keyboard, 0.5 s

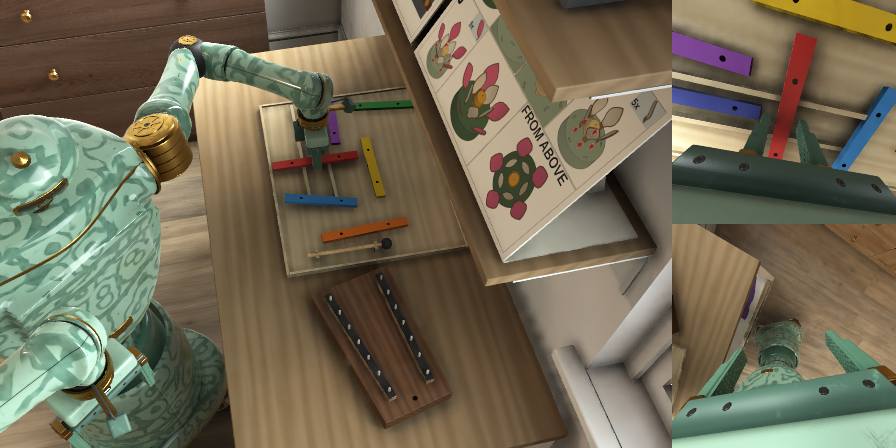R -316 916 327, 0 100 0, -61 0 -79, 110. L -51 1169 1022, 1 100 0, 18 0 -98, 36. Base. Camera 1206, 0 82 58, 100 0 0

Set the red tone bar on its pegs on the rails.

L> d1 f2 x36
